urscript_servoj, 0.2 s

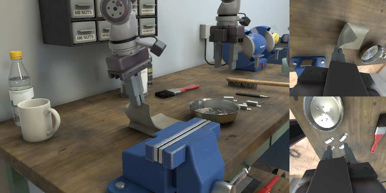R joints -22 28 19 113 -1 20 -65, 378 -62 145, 0 -1 -100, 100 -5 0, 40. L joints 24 36 27 91 21 33 -44, 423 303 111, -1 -22 -98, -4 -97 22, 2. Torso joints 865. Camera -42 782 319, 65 -71 -29, -74 -67 -2
servoj([-0.3815, 0.4952, 0.3279, 1.9660, -0.0115, 0.3563, -1.1321]) # right
rq_move(146) # right
servoj([0.4181, 0.6223, 0.4790, 1.5896, 0.3606, 0.5841, -0.7754]) # left
rq_move(248) # left
set_torso([0.865])

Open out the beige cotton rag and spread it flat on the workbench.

servoj([-0.3821, 0.4955, 0.3279, 1.9657, -0.0135, 0.3570, -1.1296]) # right
servoj([0.5143, 0.7303, 0.4587, 1.4777, 0.3644, 0.6463, -0.8678]) # left
rq_move(255) # left
